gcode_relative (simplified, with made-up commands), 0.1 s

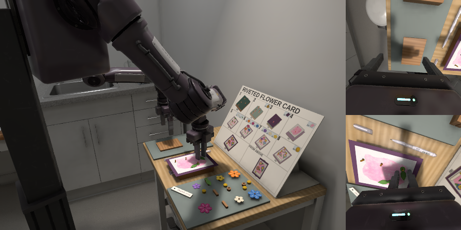R 454 -109 41, 0 0 -100, 100 3 0, 23. L 457 125 87, 0 0 -100, -31 -95 0, 110. Base. Camera -127 -729 567, 55 75 -37, 79 -61 -6

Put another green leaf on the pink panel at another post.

T1 G91 G1 X0.1 Y0.1 Z10.0 A0.0 B0.2 C-0.4 S30.1
